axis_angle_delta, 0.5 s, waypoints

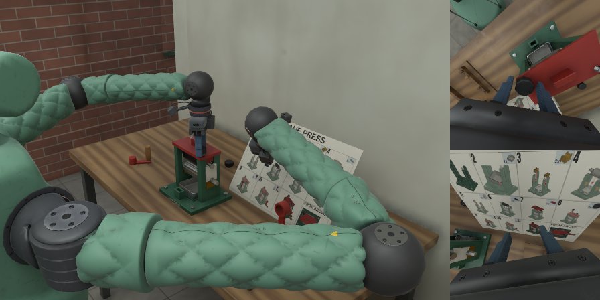R 737 -292 204, 57 6 -82, 9 -100 -1, 58. L 683 -42 205, 0 0 -100, 88 47 0, 47. Base. Camera -270 -845 784, 73 54 -42, 59 -80 0

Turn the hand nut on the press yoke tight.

right position: 0.0 0.0 0.0
left position: 0.0 -0.1 0.1; rotation: 0.01 -0.01 1.00 45.9
base: 0.0 0.0 0.0
